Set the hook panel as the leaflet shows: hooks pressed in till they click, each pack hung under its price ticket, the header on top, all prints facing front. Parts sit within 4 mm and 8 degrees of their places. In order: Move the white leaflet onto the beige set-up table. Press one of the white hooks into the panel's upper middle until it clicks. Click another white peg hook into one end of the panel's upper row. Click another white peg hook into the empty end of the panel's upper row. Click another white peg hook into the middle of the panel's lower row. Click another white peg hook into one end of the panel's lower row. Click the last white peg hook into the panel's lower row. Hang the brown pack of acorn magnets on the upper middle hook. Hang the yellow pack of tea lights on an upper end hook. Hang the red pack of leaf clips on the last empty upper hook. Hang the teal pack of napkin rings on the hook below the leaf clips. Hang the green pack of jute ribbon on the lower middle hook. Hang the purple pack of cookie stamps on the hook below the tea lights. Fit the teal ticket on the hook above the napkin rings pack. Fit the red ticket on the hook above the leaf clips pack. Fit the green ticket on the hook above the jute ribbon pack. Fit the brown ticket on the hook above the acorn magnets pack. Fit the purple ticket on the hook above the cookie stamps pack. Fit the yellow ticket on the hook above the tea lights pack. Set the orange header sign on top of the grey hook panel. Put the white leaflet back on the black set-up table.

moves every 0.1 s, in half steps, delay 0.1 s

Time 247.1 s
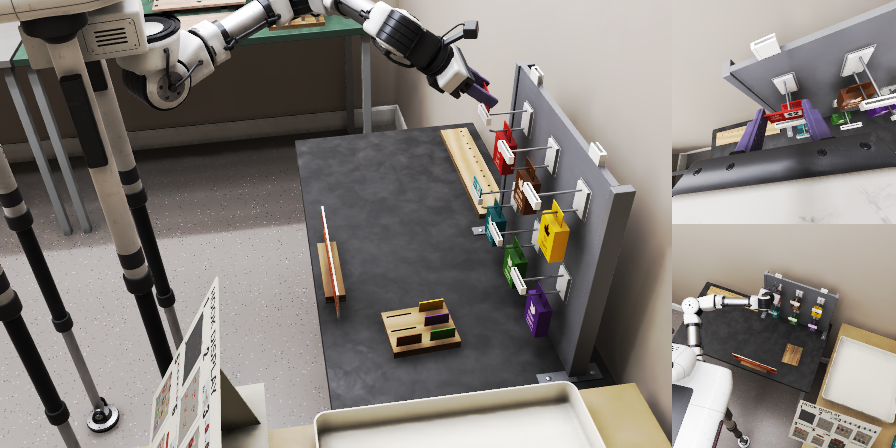C539 R568659543576563517512512401049e477630611

R498506499
R498510499500498500500
R498514499
R500512500
hold
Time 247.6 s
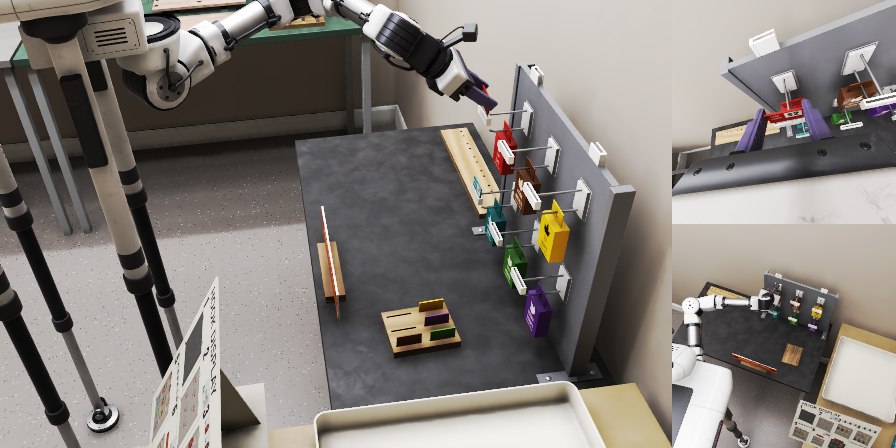C539 R567661543576563517512512402049e477631611

R502502501
R504502499
hold
R503504497
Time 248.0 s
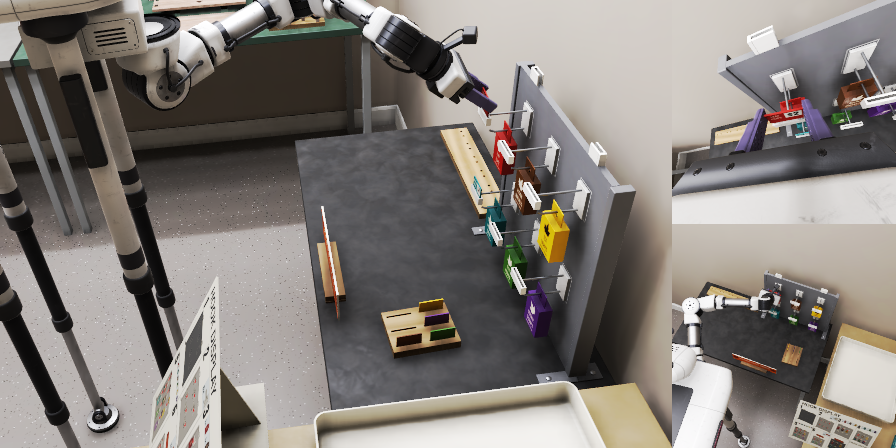C539 R568662543576563517512512402049e477631610

R499504496
R497506497492500497500
R498506499486500497500
R499506502482502498500
